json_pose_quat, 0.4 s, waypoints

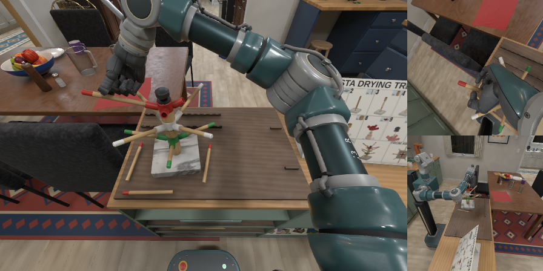R 441 236 306, -67 48 -57, 74 31 -60, 12, tips 17 28 106, 18 66 107, 6 44 72, -10 40 63, -21 39 57. Base. Head 0 50. Camera 131 -1 534, 64 0 -77, 0 -100 0
{"arm": {"position": [0.441, 0.236, 0.306], "rotation": [0.460, -0.584, -0.667, 0.045], "gripper": 0.012, "thumb": [0.017, 0.028, 0.106], "index": [0.018, 0.066, 0.107], "middle": [0.006, 0.044, 0.072], "ring": [-0.010, 0.040, 0.063], "little": [-0.021, 0.039, 0.057]}, "base": [0.000, 0.000, 0.000], "head": [-0.001, 0.873]}

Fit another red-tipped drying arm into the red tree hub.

{"arm": {"position": [0.472, 0.174, 0.363], "rotation": [0.420, -0.578, -0.696, -0.064], "thumb": [0.017, 0.027, 0.106], "middle": [0.006, 0.044, 0.074], "ring": [-0.010, 0.040, 0.065], "little": [-0.021, 0.040, 0.059]}, "head": [-0.003, 0.872]}
